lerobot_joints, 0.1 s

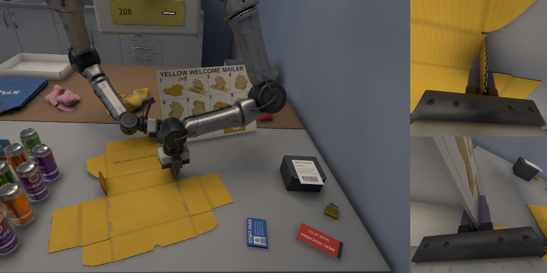R joints -37 10 -32 94 89 -54 26, 26 62 69, -4 99 -14, 85 11 51, 5. L joints 24 26 -84 103 29 -82 93, 252 58 31, -3 0 -100, -23 97 1, 2. Torso joints 543. Base. Camera 907 42 664, -80 14 -59, 14 99 6
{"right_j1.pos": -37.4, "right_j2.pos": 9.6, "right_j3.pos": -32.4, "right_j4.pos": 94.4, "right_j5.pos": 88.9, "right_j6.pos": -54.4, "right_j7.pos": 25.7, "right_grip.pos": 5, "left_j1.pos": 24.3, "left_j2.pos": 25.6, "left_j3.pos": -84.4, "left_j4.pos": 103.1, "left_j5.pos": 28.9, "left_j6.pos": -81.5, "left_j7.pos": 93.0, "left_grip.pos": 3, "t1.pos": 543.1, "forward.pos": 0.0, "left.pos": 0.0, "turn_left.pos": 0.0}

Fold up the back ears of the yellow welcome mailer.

{"right_j1.pos": -39.6, "right_j2.pos": 8.3, "right_j3.pos": -31.5, "right_j4.pos": 92.2, "right_j5.pos": 91.9, "right_j6.pos": -54.0, "right_j7.pos": 21.2, "right_grip.pos": 0, "left_j1.pos": 24.6, "left_j2.pos": 25.6, "left_j3.pos": -83.1, "left_j4.pos": 101.5, "left_j5.pos": 27.7, "left_j6.pos": -80.2, "left_j7.pos": 94.2, "left_grip.pos": 0, "t1.pos": 541.6, "forward.pos": -0.2, "left.pos": 0.0, "turn_left.pos": 0.0}
